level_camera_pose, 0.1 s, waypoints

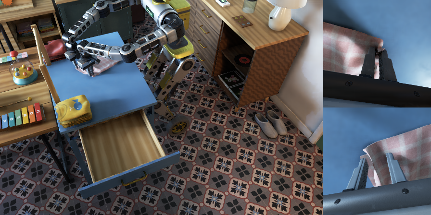R -530 1148 1352, 5 100 4, 67 -6 74, 36. L -443 1155 1275, 0 100 0, -67 0 -74, 10. Base. Camera 1949, 0 76 65, 100 0 0
R368787588505600504567494574036 L389789569500600500433500426010 B500500500

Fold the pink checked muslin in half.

R368784588505600503567494574056 L389789569500600500432500427005
